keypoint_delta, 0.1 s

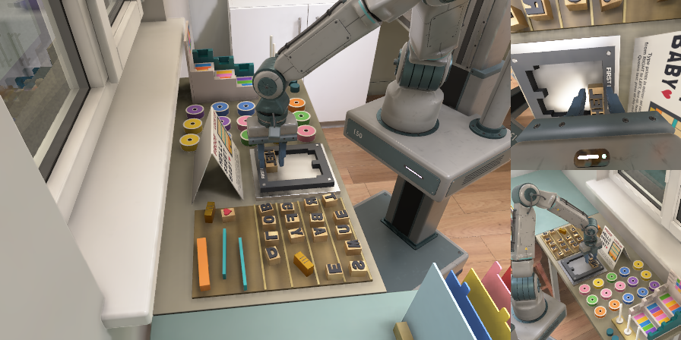R 28 599 727, 0 100 0, -99 0 -11, 37. Base. Camera 633, -1 65 76, 100 2 0

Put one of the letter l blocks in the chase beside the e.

R500499500504500501495500500 B500500500
